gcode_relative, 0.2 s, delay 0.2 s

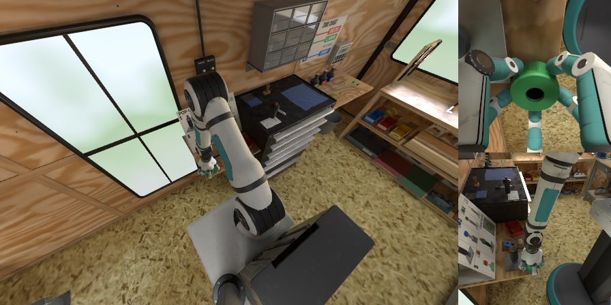R 473 -12 22, 0 0 -100, -56 83 0, 53, tips 0 -34 146, 33 -10 147, 21 27 146, -20 29 146, -32 -10 146. Camera 3 147 912, 48 -32 -82, -55 -83 0

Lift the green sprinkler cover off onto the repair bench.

G91 G1 X0.3 Y0.0 Z16.5 A0.0 B0.1 C-0.5 S71.1
M100 (thumb) 0.0 -7.5 1.4
M100 (index) 8.5 -3.2 0.5
M100 (middle) 5.4 7.6 0.7
M100 (ring) -5.3 6.4 0.6
M100 (little) -8.4 -3.2 1.5
